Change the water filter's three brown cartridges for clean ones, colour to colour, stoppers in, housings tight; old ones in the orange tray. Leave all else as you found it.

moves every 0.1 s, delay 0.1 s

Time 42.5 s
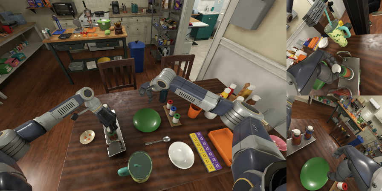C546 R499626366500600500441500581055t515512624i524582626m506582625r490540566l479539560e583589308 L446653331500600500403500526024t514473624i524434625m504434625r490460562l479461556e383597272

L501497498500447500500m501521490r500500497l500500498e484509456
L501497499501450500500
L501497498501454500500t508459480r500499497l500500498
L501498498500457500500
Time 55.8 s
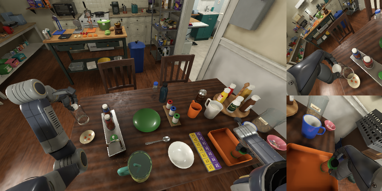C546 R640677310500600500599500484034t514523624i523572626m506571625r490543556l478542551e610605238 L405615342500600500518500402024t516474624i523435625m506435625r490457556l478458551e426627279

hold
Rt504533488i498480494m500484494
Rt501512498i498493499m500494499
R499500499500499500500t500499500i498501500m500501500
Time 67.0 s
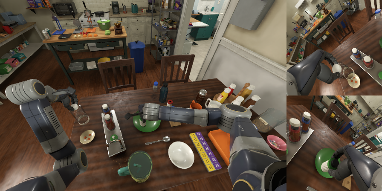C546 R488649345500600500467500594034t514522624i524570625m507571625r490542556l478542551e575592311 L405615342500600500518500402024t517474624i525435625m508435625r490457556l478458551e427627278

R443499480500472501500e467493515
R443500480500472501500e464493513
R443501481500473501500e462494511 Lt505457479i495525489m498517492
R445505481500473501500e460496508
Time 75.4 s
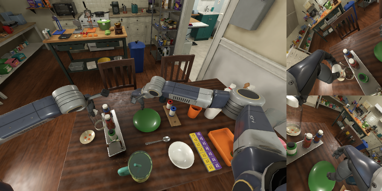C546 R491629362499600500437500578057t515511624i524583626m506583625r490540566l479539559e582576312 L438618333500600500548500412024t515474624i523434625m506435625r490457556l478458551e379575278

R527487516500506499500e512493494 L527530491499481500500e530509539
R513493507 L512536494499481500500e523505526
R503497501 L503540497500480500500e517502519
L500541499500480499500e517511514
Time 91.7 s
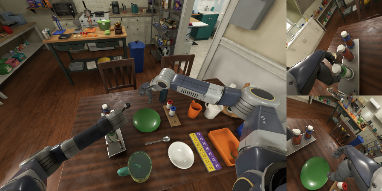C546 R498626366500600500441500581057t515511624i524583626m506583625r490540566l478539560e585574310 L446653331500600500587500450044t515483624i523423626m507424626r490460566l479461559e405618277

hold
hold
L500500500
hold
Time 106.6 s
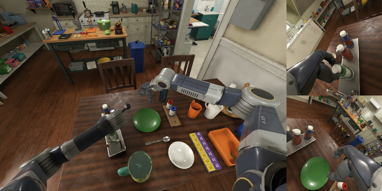C546 R498626366500600500441500581057t515511624i524583626m506583625r490540566l478539560e585574310 L446654331500600500582500443027t516475625i524434626m506433626r490460566l479461559e401617274

L500500499500553500500t504458479i497522491m499520489e451471472
L500500499500555500500t504457479i497523491m500522490r500500497l501500497
L500500499500555500500r500500497e455455475
L500500499500555499500l501499498
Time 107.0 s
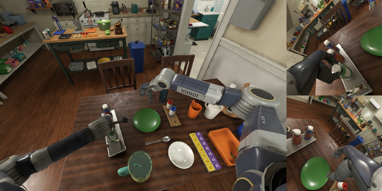C546 R499626367500600500441500581057t515511624i524583626m506583625r490540566l478539560e585574311 L446654332499600500516500401024t516473624i525435625m507434625r490460562l479461556e381602262

L501500499499547499500r500500497l500499498
L501500499500537499500e484446509
L501500498500533499500m496523489r500499497l500500498
L501500498499530500500
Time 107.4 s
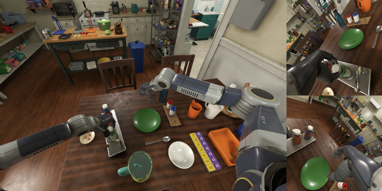C546 R499626366500600500441500581057t515511624i524583626m506583625r490540566l478539560e585574310 L446654331500600500451500413024t514473624i526436625m509433626r490460559l479460553e373577264

L500500499500525500500t507458480l500499498e506459524
L499500501500522500500r499499498e503487510
L499499501500522500500e500518497
L500500500500522500500e500537491
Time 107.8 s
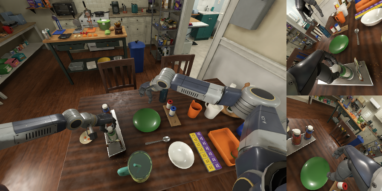C546 R498626366500600500441500581057t515511624i524583626m506583625r490540566l478539560e585574310 L445654331499600500422500437023t516473624i525435625m505434625r490458556l478459551e373570268

L500500500500528500500e505548493
L500500500499538500500
L500500500499545500500
L500500500500551500500
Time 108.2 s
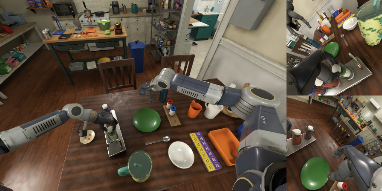C546 R499626367500600500441500581057t515511624i524583626m506583625r490540566l478539560e585574311 L446654331500600500402500481023t516473624i525435625m505434625r490458556l478459551e377585271

L500500500500552500500e527502543
L501499500499545500500
L501499500499537500500
L500499499500533501500e523494529
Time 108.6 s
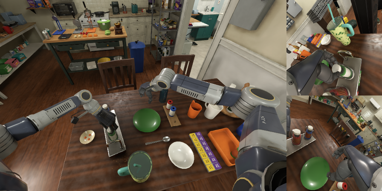C546 R498626366500600500441500581057t515511624i524583626m506583625r490540566l478539560e585574310 L446655331501600500413500549023t519473624i525435626m505435625r490458556l478459551e387586286

L500499498500532501500t500458480i495524491m500520490r500499500l500499500
L499500498500533500500e523489525
L499499498500530500500t495459479i497526490
L499499498500518501500
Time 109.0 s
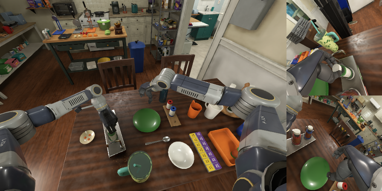C546 R498626366500600500441500581057t515511624i524583626m506583625r490540566l478539560e585574310 L446654331501600501446500584021t525471624i521433626m503438625r490458556l478458551e396582296

Lt490460480
hold
L499499498t489460480
L499499498500503501500t488462481i494524490
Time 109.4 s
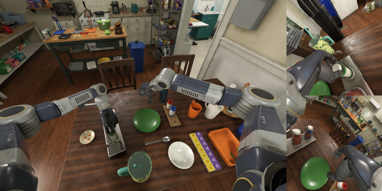C546 R498626366500600500441500581057t515511624i524583626m506583625r490540566l478539560e585574310 L446654331501600500454500589020t525471624i527434626m502438625r490457556l478458551e397581296

L499499498500509501500t487463482
L500499498500514501500e512495510
L500499499500510500500
L500499499500504500500t487461480i496525490m504520489
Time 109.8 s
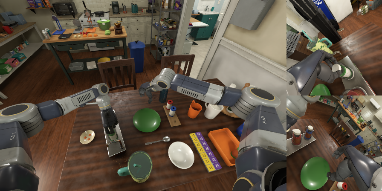C546 R499626366500600500441500581057t515511624i524583626m506583625r490540566l478539560e585574310 L446655331500600500466500594021t523471624i524434626m502437625r490457556l478458551e399580299

hold
hold
L500499500500497501500t493469487i498517494m497516493
L500499500500492501500t496490498i500504499m496506498
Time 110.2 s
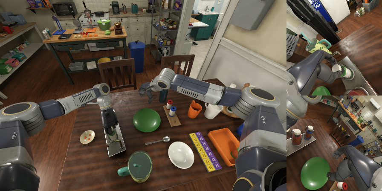C546 R499626366500600500441500581057t515511624i524583626m506583625r490540566l478539560e585574311 L446655331500600500465501594023t523473624i523436626m511435625r490457556l478458551e399581299

L500499500501490500500t501500500i500498500m496500500
L500498500501490500500t501501500i500497500m498499500
L501489501500494500500t502502500i500496500m499498500
L500480503t500504500i500495500m499497500e499489502
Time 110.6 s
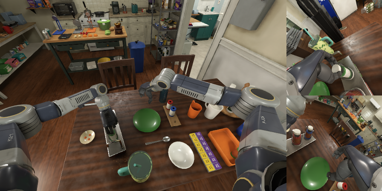C546 R499626366500600500441500581057t515511624i524583626m506583625r490540566l478539560e585574310 L446654331500600500452500588027t523474624i523432626m507431626r490457556l478458551e397581296

L495477514500498500500t496511500i500489500m499489499r500501504l500500503e505486508
L489481525t494512500i500489499m500488499l501502505e512490511
L485489534500498500500t494509500r500503504l501503506e521495515
L484497539500497500500t495504500i500497500m500497500r500501505l500501503e532499521
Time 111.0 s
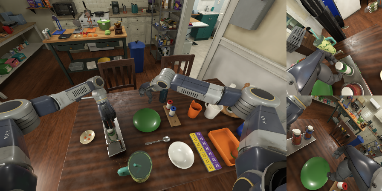C546 R499626366500600500441500581057t515511624i524583626m506583625r490540566l478539560e585574310 L442645340500600500450500587049t519485624i524421625m506421625r490459560l478459555e401576301

L487501533r500501505l500500502
L491501523501498501500t498500500r500499503l500500502
L495500511501499501500r500500502
hold
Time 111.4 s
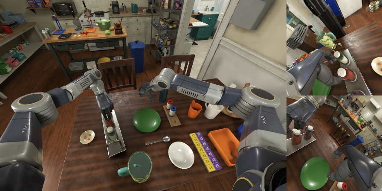C546 R498626366500600500441500581057t515511624i524583626m506583625r490540566l478539560e585574310 L437645353500600500447500585053t515487624i524419626m506419625r490460565l478460558e411577306

Lr500500501l501500501
hold
hold
hold
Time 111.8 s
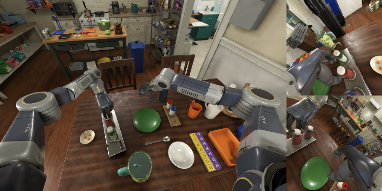C546 R499626366500600500441500581057t515511624i524583626m506583625r490540566l478539560e585574310 L436645353500600500447500585053t515487624i524419626m506419625r490460566l479460559e411577306

Ll500501500
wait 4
L500499497
hold
hold
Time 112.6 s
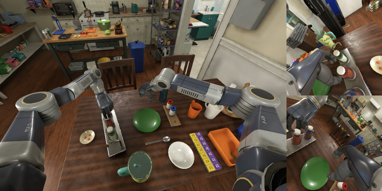C546 R499626366500600500441500581057t515511624i524583626m506583625r490540566l478539560e585574310 L436645353500600500447500585053t515487624i524419626m506419625r490460566l479461559e411577306

hold
L500509498t500498500
L500519498t500487499i500506499m500506499r500500499l500499499
L501521498t500497500i500503500m500503500r500500501l501500500
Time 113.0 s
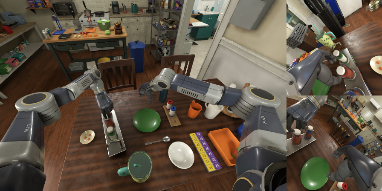C546 R499626366500600500441500581057t515511624i524583626m506583625r490540566l478539560e585574310 L436648353500600500447500585051t515486624i524419626m506420625r490460566l479461559e412579306

L501517498t500489498i500506499m500506499r500500499
L500510498t500503500i500501500m500500501r500500501l500500501
hold
hold
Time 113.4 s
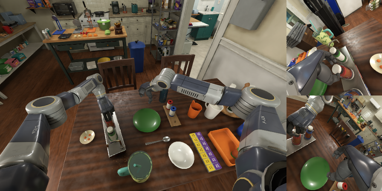C546 R499626366500600500441500581057t515511624i524583626m506583625r490540566l478539560e585574310 L436655353500600500447500585039t515479624i524425625m506424625r490460566l479461560e414582306

hold
L500499498500499500500t500497500i500504500m500505499
Lt500489500i500511500m500513499
Li500511500m500512500
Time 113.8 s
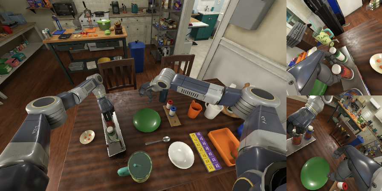C546 R499626366500600500441500581057t515511624i524583626m506583625r490540566l478539560e585574310 L436655353500600500447500585035t515478624i524429625m506429625r490460566l478461560e414582306

Lt500490500i500511500m500511500
Lt500501500i499500500m500501500
Lt501484496i499506498m500507497r500500498l501500499
Lt503467488i498514495m500514493r500500497l501500497
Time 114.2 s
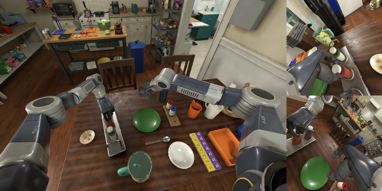C546 R498626366500600500441500581057t515511624i524583626m506583625r490540566l478539560e585574310 L436654353500600500447500585027t515476625i523434626m506434626r490460566l479461560e414582306

Lt505457480i497521492m499520490
Lm499520490r500500497l501500497
L501499498500498500500t505458480i497523492m499522490r500500497l501500497
L501499498500487500500r500500497
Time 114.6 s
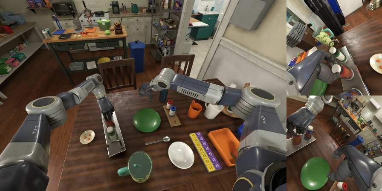C546 R499626366500600500441500581057t515511624i524583626m506583625r490540566l478539560e585574310 L436655353500600500446500584024t515473624i523434625m506434625r490460562l479461556e414582306

L501499498501476500500r500500497l500500498e476500489
L500499498501469500500i496521492m498523489r500500497l500500498
L501499498500465499500t510458480l500500498
L502499500500463499500t515458479r500499498l500499498e467505475
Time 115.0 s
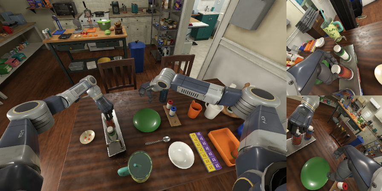C546 R499626366500600500441500581057t515511624i524583626m506583625r490540566l478539560e586574310 L436654352500600499415500553021t505472623i525438625m502434625r490460559l479461553e401583299

L502499500501466500500
L502498500501478500500t519458480r500499498
hold
Lt512458479i496523490m505520490r499499499l500499499
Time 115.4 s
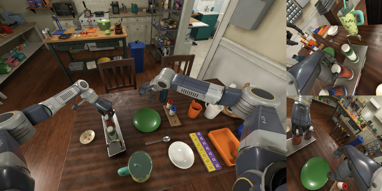C546 R499626366500600500441500581057t515511624i524583626m506583625r490540566l478539560e585574310 L437654353500600500403500523022t515473624i524434626m500438625r490459557l479460552e392584291

hold
L501499497500497500500t505458479i496525490m505517491r499498499
L500499496500479500500
L500500495500459501500e472500469
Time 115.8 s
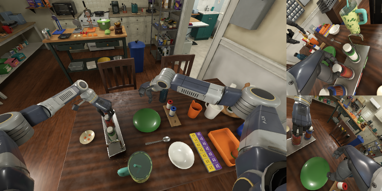C546 R499626366500600500441500581057t515511624i524583626m506583625r490540566l478539560e585574310 L436654353500600500400500508023t517473624i527435625m506436625r490457556l478459551e389584287

L500499495500452500500t505459480e471494466
L500499495500453500500t507460481i492523491e477487472
L501499496499461500500e485478485
L501499497499470500500t510461482e493472498
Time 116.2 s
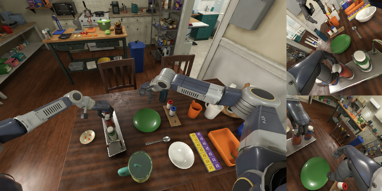C546 R499626366500600500441500581057t515511624i524583626m506583625r490540566l478539560e586574310 L437654353500600500417500444023t513472624i525434626m507434626r490457556l478459551e379579276

L501499497499475501500t510460481i495524490m498522489
L501500497500476501500t510459480m498523489
L501500497500477501500
L501500497499480501500e509471514
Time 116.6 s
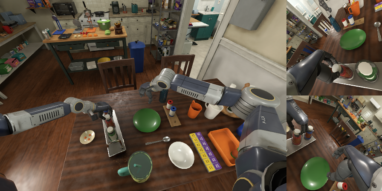C546 R499626366500600500441500581057t515511624i524583626m506583625r490540566l478539560e585574310 L436654353500600501444501417022t518472624i523433626m502437625r490457556l478459551e379564279

L502500497499482500500e505494507
L502500497499482500500t504459480i497526490m503519490
L502500497500482501500
R501499498 L502500497500480501500
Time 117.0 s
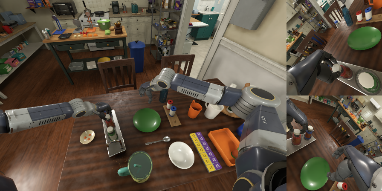C546 R499626366500600500441500581057t515511624i524583626m506583625r490540566l478539560e586574310 L436654353501600500469500405023t518472624i524433626m503437625r490457556l478459551e379565278

L502500497499471501500
L502500498499458501500t503459480i496526489m502520489e511537509
L502500498500451501500
L502499499500448501500e528529528
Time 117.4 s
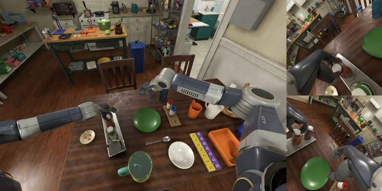C546 R499626366500600500441500581057t515511624i524583626m506583625r490540566l478539560e586574310 L436654353501600500526500403023t518472624i523433626m503436625r490457556l478459551e382581281

L502499499499447501500
L501499499499448501500t502459480e539519533
L501499499500448500500e540510532
L501499499500448501500
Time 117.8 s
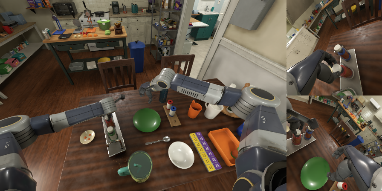C546 R499626366500600500441500581057t515511624i524583626m506583625r490540566l478539560e585574310 L436654353501600501587500451023t517473624i522433626m503436625r490457556l478459551e397589294

L501499499499463501500t501459480i498526490
L500499499499484500500
hold
hold
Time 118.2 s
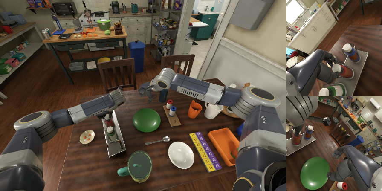C546 R499626366500600500441500581057t515511624i524583626m506583625r490540566l478539560e585574310 L437654353500600500598500483023t516472624i525434626m504436625r490457556l478459551e404592298

hold
hold
hold
L499499500
hold
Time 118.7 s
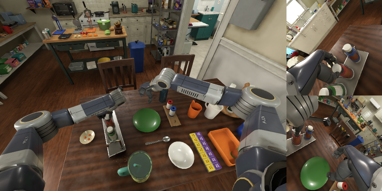C546 R499626366500600500441500581057t515511624i524583626m506583625r490540566l478539560e585574310 L436654353500600500598500482023t515473624i525434625m504436625r490457556l478459551e404592298

hold
L499499500500501500500t501472490i496517494m501515493
Lt500493499i499504499m501504499
L499498500501502500500t500501500i500499500m500499500
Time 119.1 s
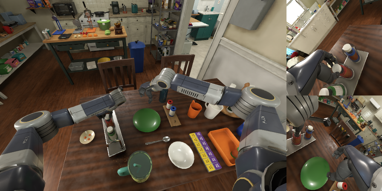C546 R499626366500600500441500581057t515511624i524583626m506583625r490540566l478539560e585574310 L436654353500600499598500482024t515474624i525434626m504436625r490457556l478459551e404592298

L500499500501506500500t500502500i500497500m500497500
L500499500500525500500t500502499i500496500m500496500e482490492
L500499499500546500500t500504500i500495500m500495500r500500501l500500501
L499499498500555500500t500509500i500492500m501490500r500502504l500500503e459479474
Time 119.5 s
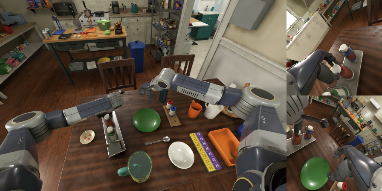C546 R498626366500600500441500581057t515511624i524583626m506583625r490540566l478539560e585574310 L436654353500600500585500447032t515477624i525430626m504431626r490457556l478459551e396588293

L499499498500556500500i499494500m501492500r500501503l500501503
L500499498500557500500t500504500m502495500r500502506l501502505e464476468
L501500498500556499500l501501503e471471472
L501500498500547499500t500499500r500500504l500500503
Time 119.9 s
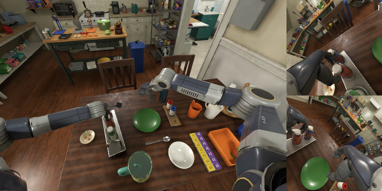C546 R499626366500600500441500581057t515511624i524583626m506583625r490540566l478539560e585574311 L437654353500600499515500401046t515484624i524424626m506423626r490460562l478460556e381577281

L501499499500539499500r500500502l500500502
L501499499500535499500t500499500r500500502e499462504
L500499499500529500500r500500502l501500501
L499498501501522500500r500500502l501500501e507475509
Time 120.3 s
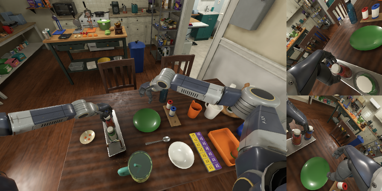C546 R499627366500600500441500581057t515511624i524583626m506583625r490540566l478539560e585574310 L437655352499600499462499407045t515483624i524424626m506423626r490460565l478460558e380562281

L499498501501519500500e499502498
L500499500500518500500
L501499498500518499500l500501501e492538487
L501499498500519499500e494543486
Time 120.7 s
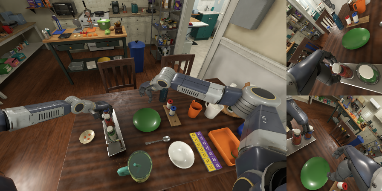C546 R499625366500600500441500581057t515511624i524583626m506583625r490540566l478539560e585574310 L436653353500600500438500421045t515483624i524424626m506423626r490460566l479461559e378568277

L501500498500524500500e501549489
L501499499500532501500e510555496
L500499500500537500500e519548507
L500501499500544500500
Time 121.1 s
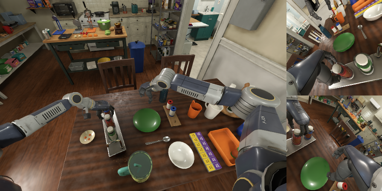C546 R499626366500600500441500581057t515511624i524583626m506583625r490540566l478539560e585574311 L436653353500600500410500456045t515483624i524424626m506423626r490460566l478461560e381589275

L501501498500552501500
L501499498501556501500
L501498499501557500500e545486552
L501499499500558500500e553478550
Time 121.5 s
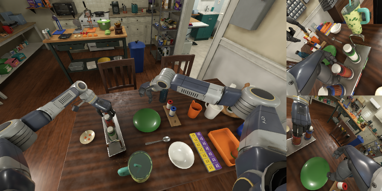C546 R499626366500600500441500581057t515511624i524583626m506583625r490540566l478539560e585574310 L436654353500600500407500536045t515483624i524424626m506423626r490460566l478461560e396588293

L501498499500557501500
L500497499500542501500
L500497499500519501500
L498498498
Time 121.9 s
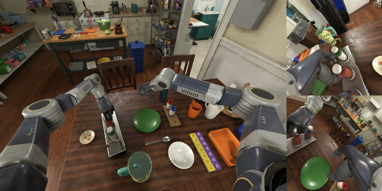C546 R498626366500600500441500581057t515511624i524583626m506583625r490540566l478539560e585574310 L436654353501600500443501582045t515483624i524424626m506423626r490460566l478461560e412583305

hold
Lt500499500i500502500m500502500
Lt500491500i500510500m500510500
L501500499500499501500t500488500i500513500m500513500
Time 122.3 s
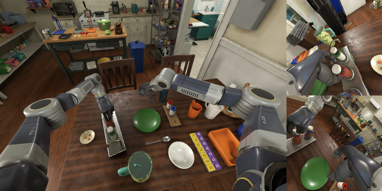C546 R499626366500600500441500581057t515511624i524583626m506583625r490540566l478539560e585574310 L436654353500600500444500583040t515481624i524427626m506426626r490460566l478461560e413583305

L501500499500498500500t500489500i499513500m500513500
L500500498500498500500t500493500i499502499m500502499
L499500498501484500500t501484495i498509497m500508496r500500498l501499499
L499500499501461500500t504468487i497516494m499515492r500500497l501500497e461507478
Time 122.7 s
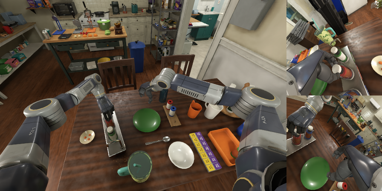C546 R498626366500600500441500581057t515511624i524583626m506583625r490540566l478539560e585574310 L436654353500600500435500576026t514474625i524433626m506433626r490460566l479461560e409584304

L500500499500447500500t506459480i497522491m499522489l501500497
L500499498500444500500i497522491r500500497l501500497e451511458
L500499499501443500500t506459481i496524491m499523490r500500497l501499497
L500499499500443500500e463507453
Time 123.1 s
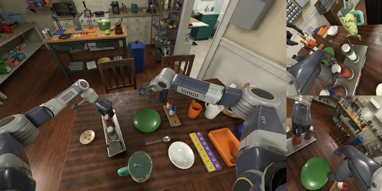C546 R499626366500600500441500581057t515511624i524583626m506583625r490540566l478539560e585574310 L437654353499600500400499503024t513473624i524434625m507433625r490460562l479461556e388589286

L500499499501448500500t508459480r500500497l500500498
L500499500501456500500i498524491l500500498e478483476
L500499500501462500500e483456494
L499499499500468500500r500499497l500499498e491449505
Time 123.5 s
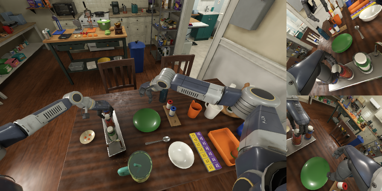C546 R499626366500600500441500581057t515511624i524583626m506583625r490540566l478539560e585574311 L437654353499600500422500438024t514473624i525435625m506434626r490460559l479460553e378580275

L500499499500475500500
L500499499500480500500e504470511
L500499499500482500500e510465517
L500499499500482500500r500499499l500499499
